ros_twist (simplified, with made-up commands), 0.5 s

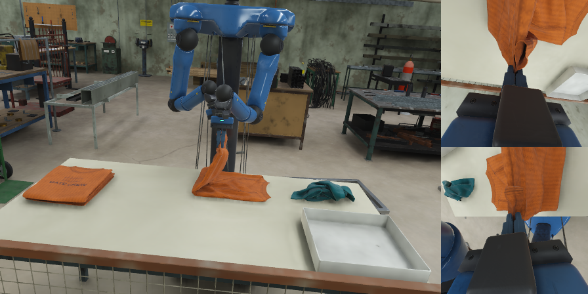R 279 3 250, 25 36 -90, 4 -93 -36, 6. L 488 10 254, 25 1 -97, 0 100 1, 7. Base. Camera 1822 80 736, -94 -5 -35, -7 100 6

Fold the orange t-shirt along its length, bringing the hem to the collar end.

right_twist: {linear: {x: 0.000, y: 0.000, z: 0.000}, angular: {x: 0.00, y: 0.00, z: 0.00}}
right_gripper: {position: 0.004}
left_twist: {linear: {x: 0.000, y: 0.000, z: 0.000}, angular: {x: 0.00, y: 0.00, z: 0.00}}
left_gripper: {position: 0.005}
cmd_vel: {linear: {x: 0.000, y: -0.001}, angular: {z: -0.001}}
